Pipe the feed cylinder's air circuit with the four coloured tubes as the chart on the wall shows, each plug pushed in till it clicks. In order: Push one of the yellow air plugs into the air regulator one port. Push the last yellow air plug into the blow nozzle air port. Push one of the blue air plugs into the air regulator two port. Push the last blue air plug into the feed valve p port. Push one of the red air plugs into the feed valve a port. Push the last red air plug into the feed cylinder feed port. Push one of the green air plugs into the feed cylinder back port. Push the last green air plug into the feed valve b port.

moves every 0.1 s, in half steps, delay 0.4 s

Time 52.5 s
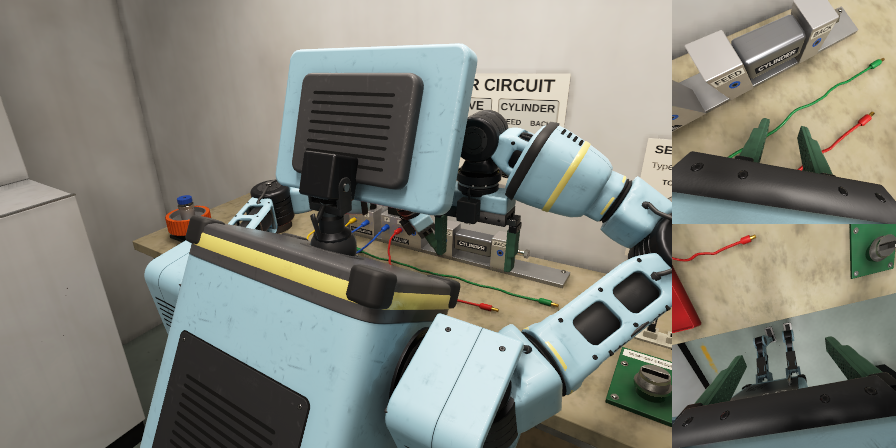C524 R552600424500600500578500437110e607579380 L560642517550587505509501400040e454600512

L549510404501546498500
L540524422500540500500e555516472
L530534441498530499500
L515534467498516499500
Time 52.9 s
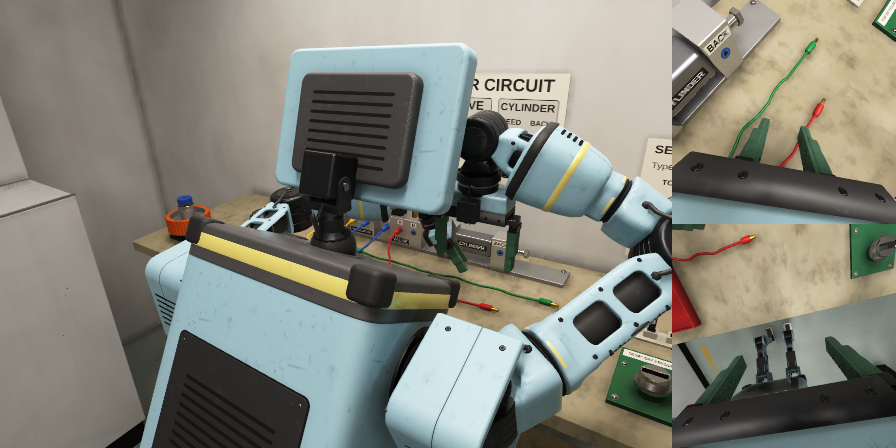C524 R552600424500600500578500437110e607579380 L571644495548587486471500404040e467604508

L504526488
L499516502
hold
hold
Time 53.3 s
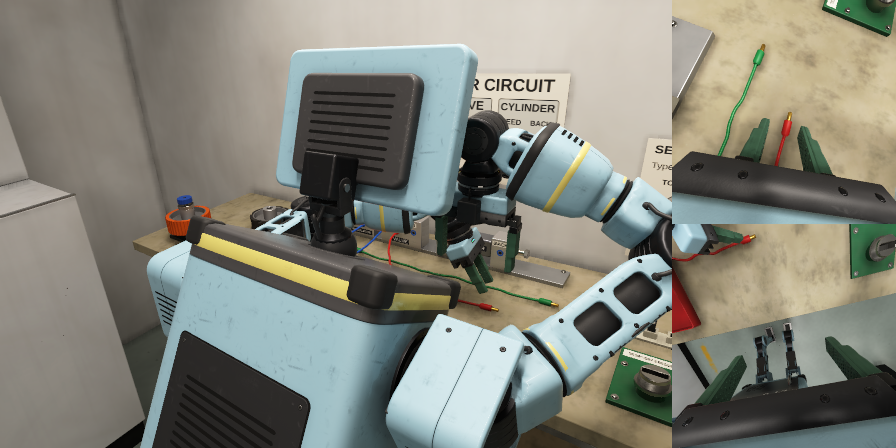C524 R553600424499600500578500437110e607579380 L579650479542587473447500415040e479608502

hold
L500500500
hold
hold
L499514497500502500500
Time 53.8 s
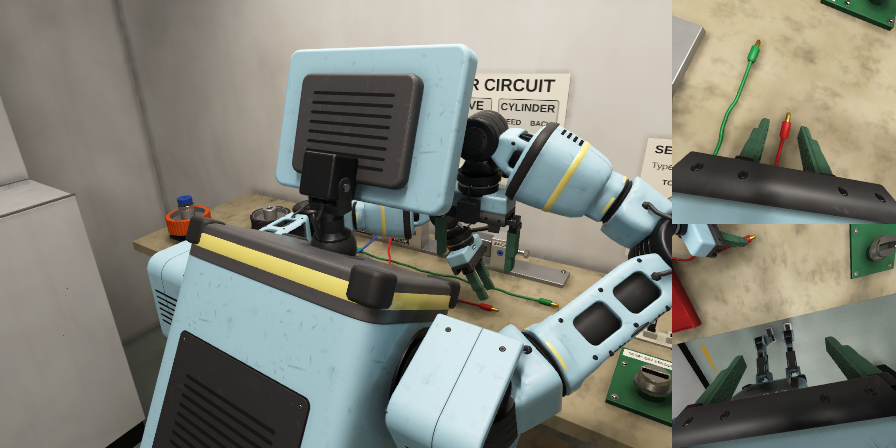C524 R552600424499600500578500437110e607579380 L579653478542586473446500416040e479610502

L498530495
L496538494500504500500
L496538494
L498528495502502501500
L499518497500502500460
hold
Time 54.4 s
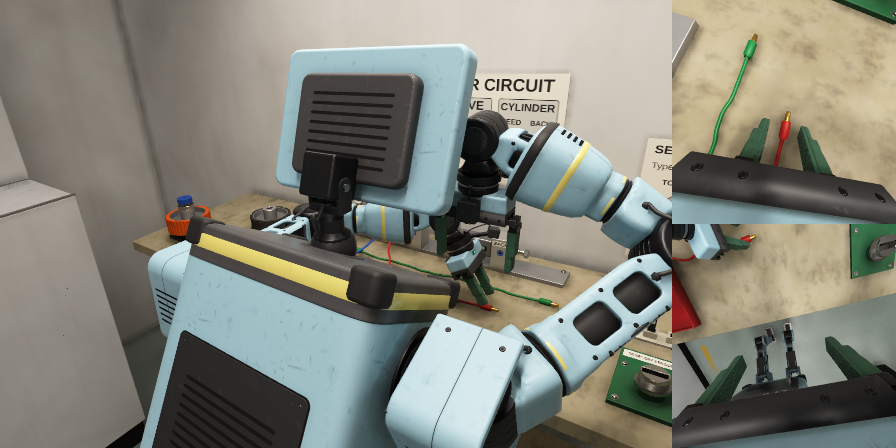C524 R552600424499600500578500437110e607579380 L579657478542586472445500416040e479612502

hold
L499506497
hold
hold
